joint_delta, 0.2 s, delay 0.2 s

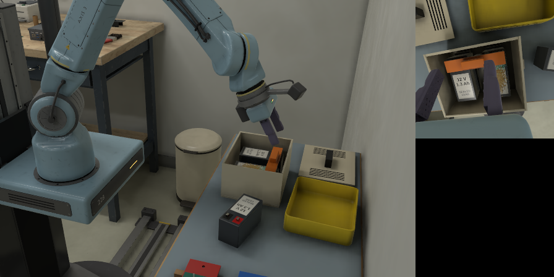R joints -24 23 -33 111 28 28 139, 597 -12 136, 48 0 -88, 1 -100 0, 56. Torso joints 468. Camera 693 -795 544, -26 84 -47, 95 30 1

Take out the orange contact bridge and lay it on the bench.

R507508508502511491495500
